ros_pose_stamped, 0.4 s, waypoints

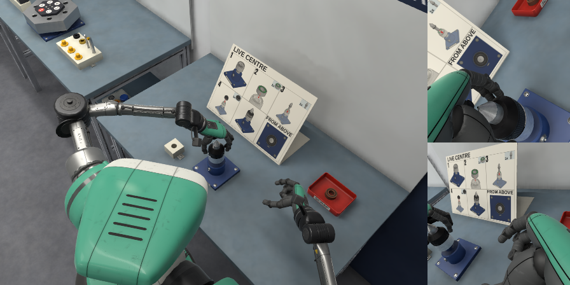R 458 -33 200, -21 79 -57, 97 25 -1, 43, tips 15 7 124, 15 86 125, 6 44 74, -10 40 66, -21 39 59. L 479 243 133, -1 1 -100, -88 47 1, 62, tips 15 -8 124, 24 -85 125, 6 -86 126, -10 -40 66, -21 -39 59. Base. Camera -60 -335 1170, 42 46 -78, 74 -68 0
right_pose: {position: {x: 0.4581, y: -0.0328, z: 0.1998}, orientation: {x: -0.544, y: -0.699, z: -0.281, w: 0.368}}
right_gripper: {position: 0.0429}
right_thumb: {thumb_x: 0.0147, thumb_y: 0.0070, thumb_z: 0.1243}
right_index: {index_x: 0.0149, index_y: 0.0861, index_z: 0.1254}
right_middle: {middle_x: 0.0064, middle_y: 0.0438, middle_z: 0.0738}
right_ring: {ring_x: -0.0097, ring_y: 0.0402, ring_z: 0.0657}
right_little: {little_x: -0.0215, little_y: 0.0394, little_z: 0.0592}
left_pose: {position: {x: 0.4793, y: 0.2434, z: 0.1329}, orientation: {x: 0.516, y: -0.856, z: -0.005, w: 0.002}}
left_gripper: {position: 0.0625}
left_thumb: {thumb_x: 0.0149, thumb_y: -0.0080, thumb_z: 0.1244}
left_index: {index_x: 0.0235, index_y: -0.0853, index_z: 0.1255}
left_middle: {middle_x: 0.0063, middle_y: -0.0856, middle_z: 0.1255}
left_ring: {ring_x: -0.0102, ring_y: -0.0399, ring_z: 0.0660}
left_little: {little_x: -0.0215, little_y: -0.0387, little_z: 0.0594}
base: {forward: 0.0000, left: 0.0000, turn_left: 0.000}

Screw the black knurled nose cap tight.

right_pose: {position: {x: 0.4581, y: -0.0329, z: 0.1999}, orientation: {x: -0.545, y: -0.699, z: -0.282, w: 0.368}}
right_gripper: {position: 0.0431}
right_thumb: {thumb_x: 0.0147, thumb_y: 0.0072, thumb_z: 0.1243}
right_index: {index_x: 0.0149, index_y: 0.0863, index_z: 0.1254}
right_middle: {middle_x: 0.0064, middle_y: 0.0440, middle_z: 0.0737}
right_ring: {ring_x: -0.0098, ring_y: 0.0407, ring_z: 0.0653}
right_little: {little_x: -0.0210, little_y: 0.0392, little_z: 0.0593}
left_pose: {position: {x: 0.4800, y: 0.2420, z: 0.1336}, orientation: {x: 0.816, y: -0.578, z: -0.003, w: -0.002}}
left_gripper: {position: 0.0623}
left_thumb: {thumb_x: 0.0151, thumb_y: -0.0075, thumb_z: 0.1244}
left_index: {index_x: 0.0235, index_y: -0.0851, index_z: 0.1255}
left_middle: {middle_x: 0.0063, middle_y: -0.0862, middle_z: 0.1255}
left_ring: {ring_x: -0.0104, ring_y: -0.0400, ring_z: 0.0655}
left_little: {little_x: -0.0211, little_y: -0.0387, little_z: 0.0595}
